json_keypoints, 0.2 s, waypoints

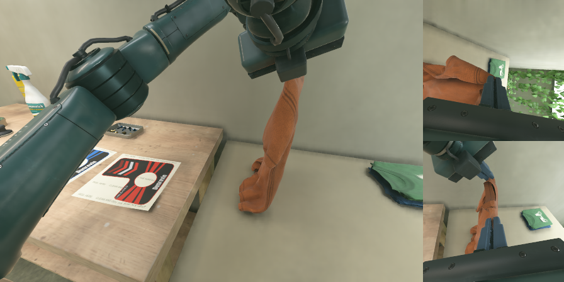R 452 -58 364, 82 -35 -46, -17 -91 39, 3. L 608 -89 372, 34 -71 -62, -15 -69 70, 3. Base. Head 12 30. Camera 118 19 400, 85 18 -50, 21 -98 0
{"right": {"points": [353.8, -15.9, 418.7, 453.6, -47.6, 359.1, 449.7, -68.3, 367.9]}, "left": {"points": [566.9, -4.2, 446.2, 606.0, -96.7, 379.5, 609.4, -81.0, 363.6]}, "base": [0.0, 0.0, 0.000], "head": [0.210, 0.524]}

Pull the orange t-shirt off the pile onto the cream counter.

{"right": {"points": [352.5, -32.6, 409.6, 450.3, -66.1, 347.6, 446.6, -85.1, 355.6]}, "left": {"points": [563.4, -27.1, 438.2, 602.2, -116.3, 367.1, 605.7, -100.8, 352.8]}, "head": [0.208, 0.524]}
